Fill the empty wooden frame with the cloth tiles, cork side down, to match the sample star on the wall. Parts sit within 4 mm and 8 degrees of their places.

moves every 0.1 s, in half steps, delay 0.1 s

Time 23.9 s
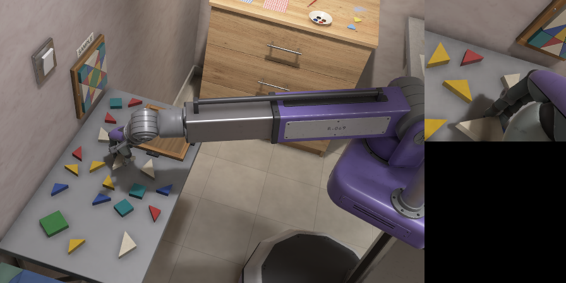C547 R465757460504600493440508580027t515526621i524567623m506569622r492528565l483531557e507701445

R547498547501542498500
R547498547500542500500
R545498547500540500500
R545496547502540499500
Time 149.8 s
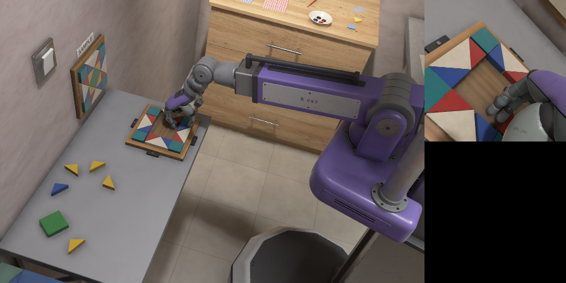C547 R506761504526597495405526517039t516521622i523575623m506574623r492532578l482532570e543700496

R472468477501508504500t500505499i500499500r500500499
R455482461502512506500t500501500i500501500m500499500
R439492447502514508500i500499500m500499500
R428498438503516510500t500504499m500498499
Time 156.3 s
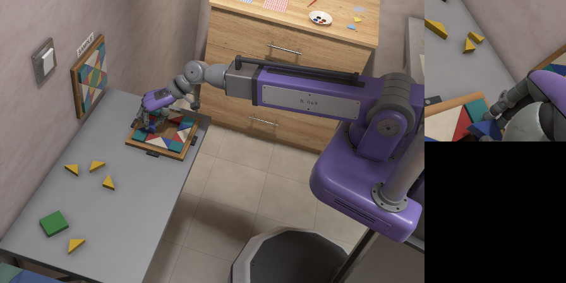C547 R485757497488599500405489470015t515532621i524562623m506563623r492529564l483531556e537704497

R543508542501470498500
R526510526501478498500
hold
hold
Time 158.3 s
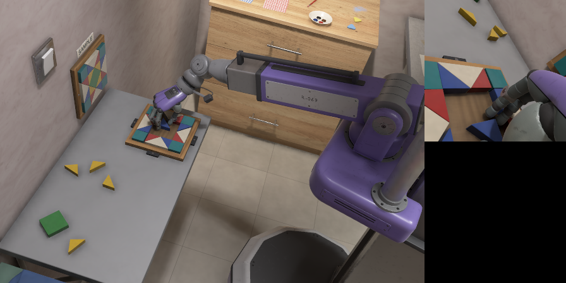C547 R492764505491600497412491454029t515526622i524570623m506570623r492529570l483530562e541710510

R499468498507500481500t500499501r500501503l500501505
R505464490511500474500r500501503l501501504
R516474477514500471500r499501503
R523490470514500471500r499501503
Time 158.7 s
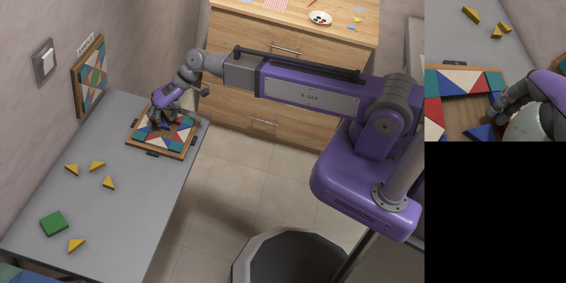C547 R493759504505600503411506454029t515525622i524569623m506569623r492531575l482531568e537704508

R521500473514500471500l500501502
R513510482512500476500r500500502
R504516491508500483500
R500516506504500491500
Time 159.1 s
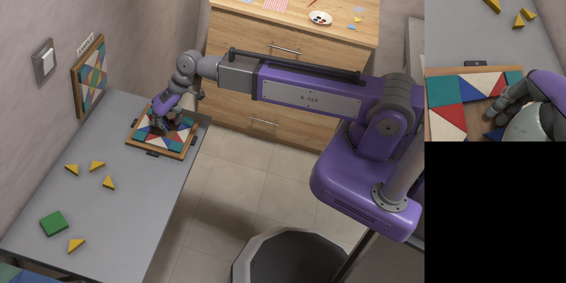C547 R497760499522597512414525456029t515525622i524569623m506569623r491532578l481532570e531700500

R497510520
R496502530
R496498537
R497498538
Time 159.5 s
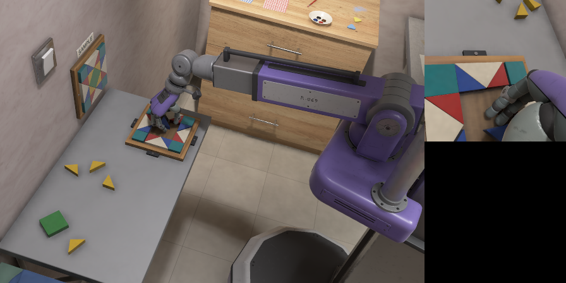C547 R497762502526596513415530456029t515525622i524569623m506569623r491532578l481532570e528702502

R497498534
R498498528
R499498519
R500498513
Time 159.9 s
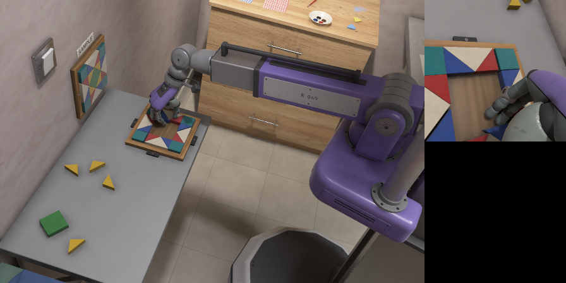C547 R496762509526596513415529456029t515525622i524569623m506570623r491532578l481532570e527702508

hold
Rm501500499
hold
hold
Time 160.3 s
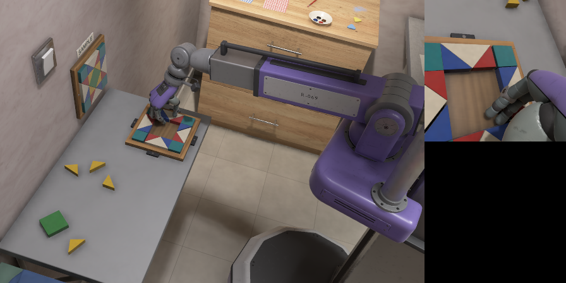C547 R495762511526596513415529456030t515525622i524569623m506570623r491532578l481532570e527702509

R503482497
R500466494t500498499i500502500m500502500
R489462484501502502500t500495500i500506501m500505501
R474468474499506502500t500494500i500506501m499506501
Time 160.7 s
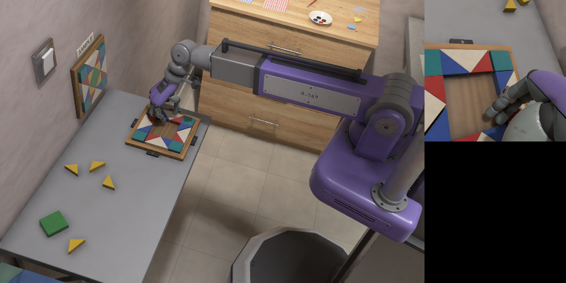C547 R495758510526596513415529456031t515524622i524570623m507571622r491532578l481532570e527699508

R453478460497508505500i500505500
R437490448496512507500
R426498438495514510500
R420498434495514512500
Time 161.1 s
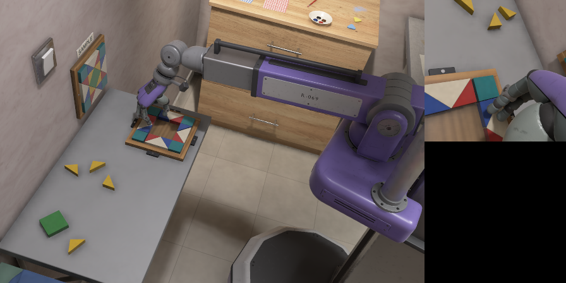C547 R484755501523597510411525462042t515519622i524576623m506576623r491532578l481532570e520696502

R420498432495514512500
R417498430495516512500
R418498432498516513500
R418498432498516513500
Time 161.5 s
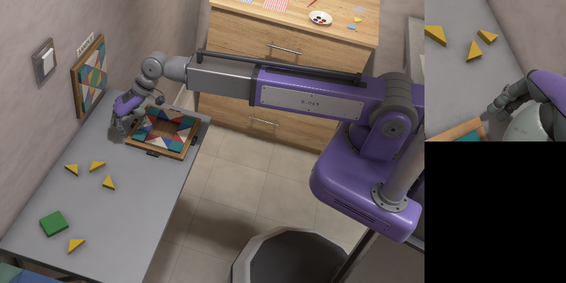C547 R468755488518598505407519470042t515519622i524576623m506576623r491532578l481532570e509697491

R420498432498514513500
R417500428496516514500
R417502430496516514500
R420504432497514511500
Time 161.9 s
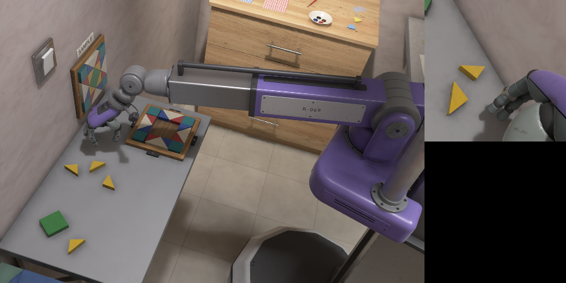C547 R448755472509600502402509481042t515519622i524576623m506576623r491532578l481532570e497699478

R425506436499514511500
R434510444499512511500
R450512456498510509500
R466512470500506506500
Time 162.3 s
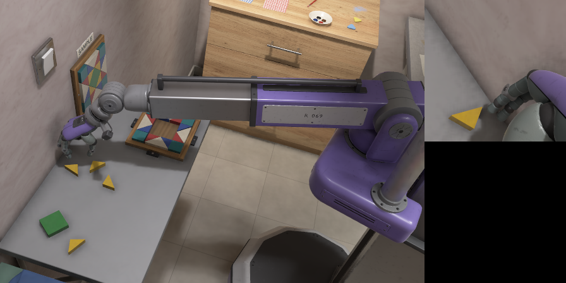C547 R434756460503600501401503490042t515519622i524576623m506576623r491532578l481532570e485702465

R483506486499504504500
hold
hold
hold
hold
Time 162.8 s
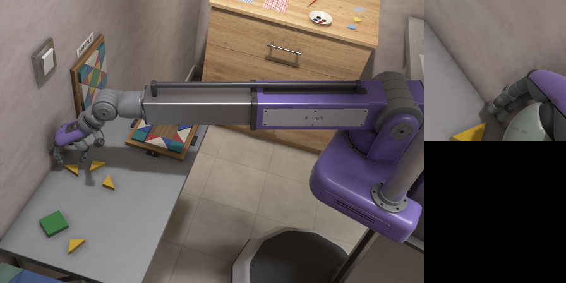C547 R429758456501600500400501493042t515519622i524576623m506576623r491532578l481532570e481704461

R502512501
R502526501
R502532501
R504528501t500504500i500499500m500498500
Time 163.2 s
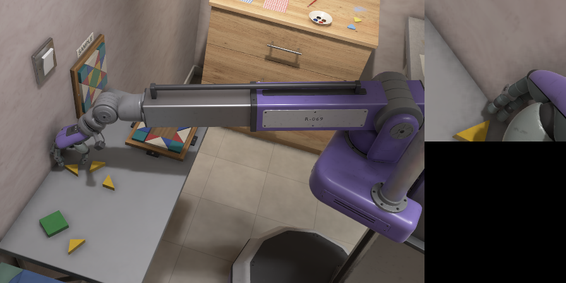C547 R429762456501600500400501493042t515519622i524576623m506576623r491532578l481532570e481707461

R502518501t500507500i500495500m500494500
R502508499t500510500i500492500m500491500
R502502499t500506500i500489500m500489500
Rt500505500i500493500m500494500
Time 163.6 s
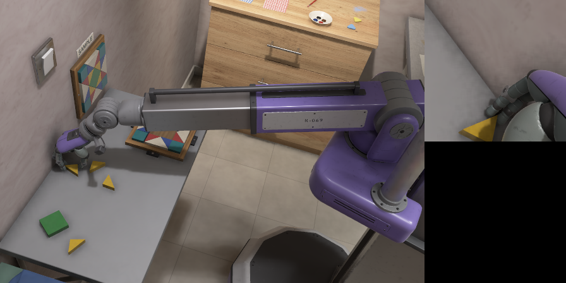C547 R429766456501600500400500493032t515525622i524572623m506571623r491532578l481532570e481711461

Rt500499500i500500499m500494500
Rt501505498i499497499m500499499r500500499
Rt501511496i499494499m500497498r500499496l501500498
R502498501t502516495i499491499m500496498l502499496
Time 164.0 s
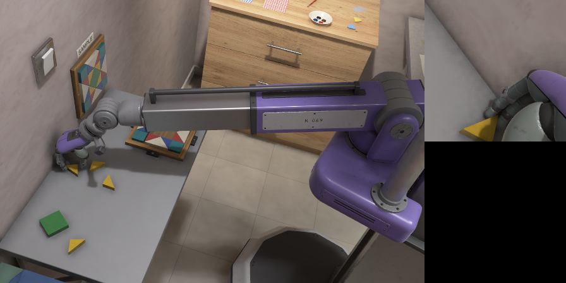C547 R429766456501600500400501493024t515527622i524568623m506564623r491532578l481532570e481711461

Ri499490498m500494497r500499496
Ri498489498r500499496l502500496
Rm500495498r500499496l502500496
Rt501513496i498489498m500497499r500499496
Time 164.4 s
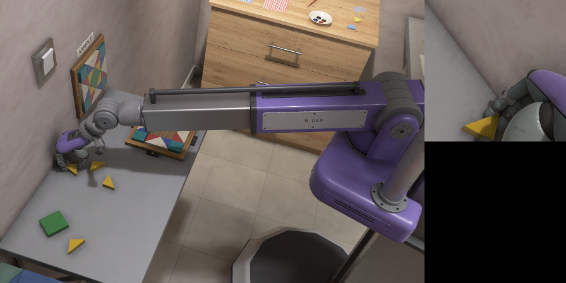C547 R429766456501600500400501493019t515531621i524568623m506562621r492530574l483531565e481711461

Rr500499496l501499496
hold
R502490501r500499496l500499496
R502474501i498488497r500499496
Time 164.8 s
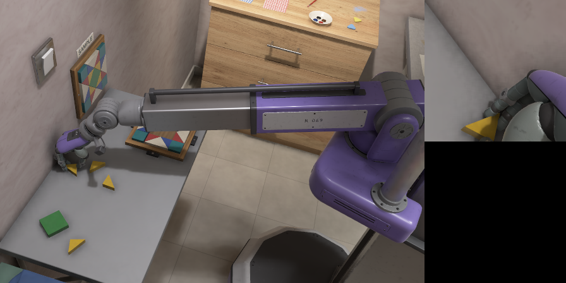C547 R429766456501600500400501493019t515531621i524568623m505562621r492529570l483531561e481711461

R510458505
R523450514501504502500r500500496l500501498
R542460529500508500500
R563478544500512500500
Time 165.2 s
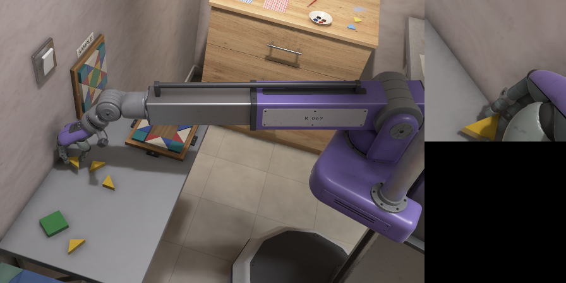C547 R432758458500600500400500495019t514531621i525567623m505562621r492528566l483531557e483705462

R576492555498514501500t503513496m501498500r500500497
R584496559498516501500
R587498562498518499500
R587498564499518498500
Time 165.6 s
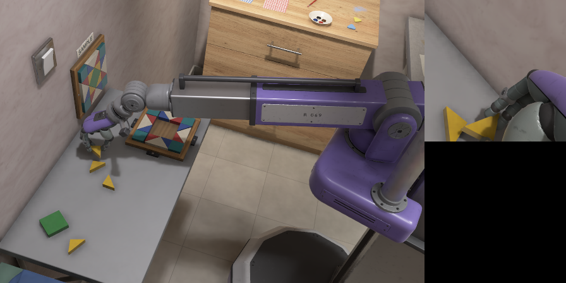C547 R448757469500600499400500505019t515530621i525567623m506562622r492529564l483531556e498703469

R587498564499516498500
R589498564500516500500
R589498564500518500500
R589498564499518498500
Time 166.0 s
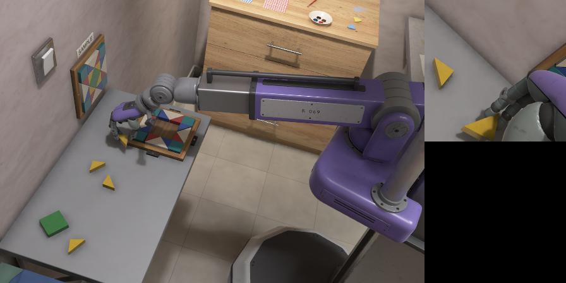C547 R466757482499600498402500518019t515530621i525567623m506562622r492528564l483531556e516702477

R587498564498516499500
R588498566498516499500
R584498561500516500500
R579500556500516500500
